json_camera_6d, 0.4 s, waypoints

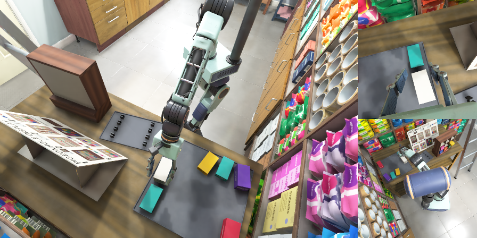R -76 219 711, -25 85 46, -91 -36 18, 67. Base. Camera 1656, 7 -57 -82
{"arm": {"position": [-0.076, 0.219, 0.711], "rotation": [-0.321, 0.375, -0.870, -0.914, -0.363, 0.180], "gripper": 0.067}, "base": [0.000, 0.000, 0.000]}

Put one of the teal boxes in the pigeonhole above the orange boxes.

{"arm": {"position": [-0.079, 0.229, 0.708], "rotation": [-0.336, 0.397, -0.854, -0.911, -0.369, 0.186], "gripper": 0.067}, "base": [0.000, 0.000, 0.000]}
